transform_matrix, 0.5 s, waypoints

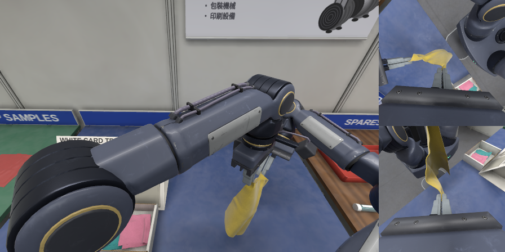R 427 -237 1039, -53 44 -73, 64 77 -1, 2. L 331 -149 1139, -5 -4 -100, -71 70 1, 1. Base. Camera 60 -2 1512, 80 0 -61, 0 -100 0
right matrix: -0.556 0.643 -0.527 0.427 0.472 0.766 0.437 -0.237 0.684 -0.006 -0.729 1.039; gripper: 0.002
left matrix: -0.699 -0.713 -0.053 0.331 -0.712 0.701 -0.044 -0.149 0.069 0.007 -0.998 1.139; gripper: 0.001
base: 0.000 0.000 0.000

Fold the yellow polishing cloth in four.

right matrix: -0.610 0.649 -0.455 0.446 0.525 0.761 0.382 -0.256 0.594 -0.006 -0.804 1.042; gripper: 0.000
left matrix: -0.415 -0.910 -0.021 0.339 -0.909 0.415 -0.033 -0.160 0.039 0.005 -0.999 1.126; gripper: 0.000
